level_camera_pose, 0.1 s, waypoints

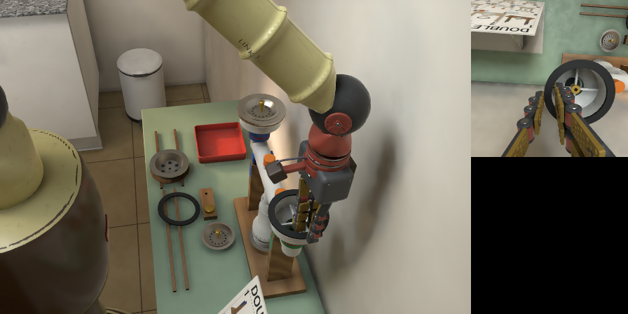R 147 673 493, 0 100 0, -29 0 96, 18. Camera 1011, 2 71 70, 100 -2 0
R537668373500600500471500596018

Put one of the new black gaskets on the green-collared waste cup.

R537668373499600500471500596032
